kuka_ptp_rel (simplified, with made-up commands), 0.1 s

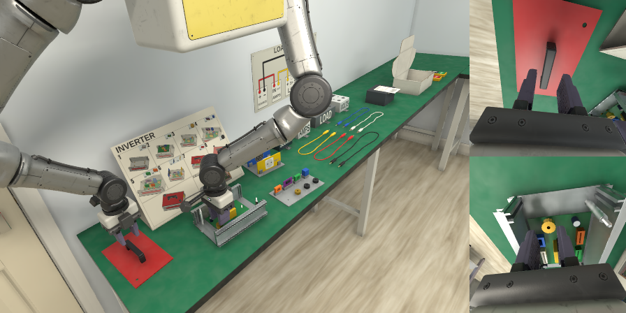R joints -32 -6 -42 80 -28 -62 140, 32 44 62, 0 0 -100, 100 0 0, 28. L joints 24 50 -103 99 19 -47 -91, 164 286 81, -1 0 -100, 7 -100 0, 34. Torso joints 682. Base. Camera -550 444 694, 66 -55 -52, -68 -72 -10

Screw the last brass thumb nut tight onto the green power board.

R: PTP_REL {A1 0.38, A2 4.50, A3 -3.00, A4 4.00, A5 2.56, A6 -2.08, A7 -8.64}
R: GRIP(34.5)
L: PTP_REL {A1 -0.01, A2 0.06, A3 -0.02, A4 -0.07, A5 0.00, A6 0.09, A7 -0.03}
